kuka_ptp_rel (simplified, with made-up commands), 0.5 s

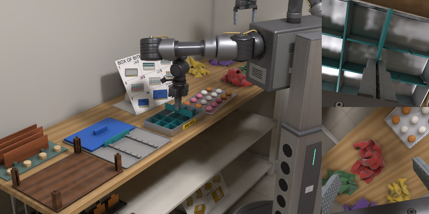R joints 133 6 -125 77 -73 48 154, 569 -129 411, 0 0 -100, 0 100 0, 110. L joints 89 64 -111 127 -72 -16 -3, 375 393 71, 4 2 -100, 44 -90 0, 2. Torso joints 758. Camera -1438 1388 991, 82 -41 -41, -45 -89 -1

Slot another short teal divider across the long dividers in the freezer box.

R: PTP_REL {A1 0.02, A2 0.04, A3 0.03, A4 0.07, A5 0.00, A6 -0.03, A7 0.04}
L: PTP_REL {A1 -1.41, A2 -0.51, A3 0.03, A4 -3.58, A5 1.30, A6 2.81, A7 -3.10}
L: GRIP(0.0)
